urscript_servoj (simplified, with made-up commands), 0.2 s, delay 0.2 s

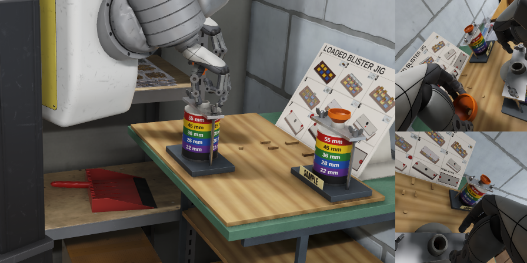R joints 110 16 -107 94 -91 86 -29, 507 28 193, 0 0 -100, 57 -82 -1, 22, tips 14 24 134, 16 77 135, 7 47 80, -11 43 71. L joints 47 51 -33 114 77 -75 -4, 629 174 245, 0 0 -100, -46 89 0, 46, tips 14 -21 134, 26 -82 136, 7 -83 135, -11 -75 131. Torso joints 820. Base. Camera -668 -1013 685, 69 63 -34, 69 -72 6
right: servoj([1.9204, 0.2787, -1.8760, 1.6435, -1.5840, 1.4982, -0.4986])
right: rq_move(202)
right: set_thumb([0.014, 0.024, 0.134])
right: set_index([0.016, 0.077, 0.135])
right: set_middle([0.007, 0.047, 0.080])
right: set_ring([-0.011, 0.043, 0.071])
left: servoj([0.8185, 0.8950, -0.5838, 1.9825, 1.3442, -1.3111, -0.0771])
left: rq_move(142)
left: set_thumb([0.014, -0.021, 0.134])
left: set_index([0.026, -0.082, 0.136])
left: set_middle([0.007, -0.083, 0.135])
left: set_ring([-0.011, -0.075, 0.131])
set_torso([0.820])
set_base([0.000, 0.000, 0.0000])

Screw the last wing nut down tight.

right: servoj([1.9290, 0.2530, -1.8613, 1.6688, -1.5764, 1.5097, -0.4586])
right: set_thumb([0.014, 0.025, 0.134])
left: servoj([0.8104, 0.8951, -0.5866, 1.9756, 1.3392, -1.3044, -0.0883])
left: rq_move(179)
left: set_thumb([0.017, -0.062, 0.120])
left: set_index([0.023, -0.055, 0.129])
left: set_middle([0.007, -0.067, 0.132])
